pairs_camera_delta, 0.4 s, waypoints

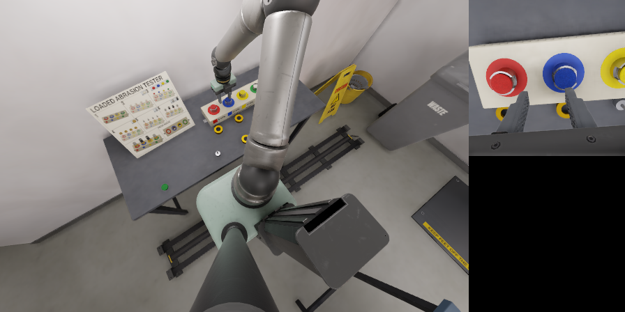R -50 -297 806, 0 37 93, 84 -50 20, 46. Base. Camera 755, 0 -37 -93

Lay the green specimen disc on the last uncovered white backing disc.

position x=-81 y=+112 z=-53 rotation rx=-0.1 ry=+0.0 rz=+0.0
